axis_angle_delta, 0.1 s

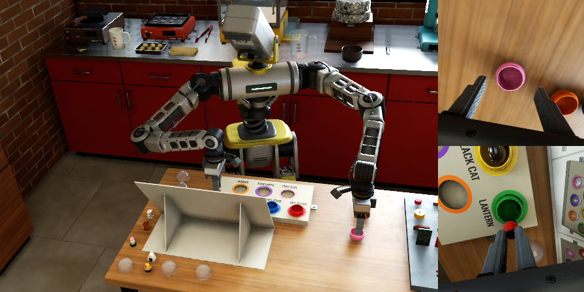R 339 -206 933, 0 -1 -100, 94 -34 0, 13. L 579 238 908, 0 0 -100, -97 26 0, 68. Base. Camera 1750 -257 2034, -83 4 -55, 9 99 -7

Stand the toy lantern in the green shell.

right position: 0.9 1.6 0.0; rotation: 0.83 -0.56 0.01 0.8; gripper: 0.8
left position: 0.0 0.0 0.0
base: 0.0 0.0 0.0
